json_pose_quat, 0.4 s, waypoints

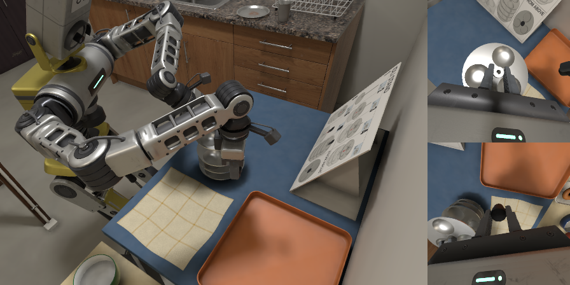R 549 -262 1030, 0 0 -100, -5 -100 0, 30. L 493 -99 1023, 66 8 -75, 11 -99 -1, 21. Base. Camera 578 -714 1569, -12 70 -70, 99 10 -7
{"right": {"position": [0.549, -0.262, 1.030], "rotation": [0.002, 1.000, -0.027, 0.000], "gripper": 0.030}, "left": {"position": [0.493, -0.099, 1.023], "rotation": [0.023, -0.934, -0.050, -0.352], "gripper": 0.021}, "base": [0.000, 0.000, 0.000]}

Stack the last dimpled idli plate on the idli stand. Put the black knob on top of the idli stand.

{"right": {"gripper": 0.020}, "left": {"position": [0.493, -0.099, 0.991], "gripper": 0.000}}
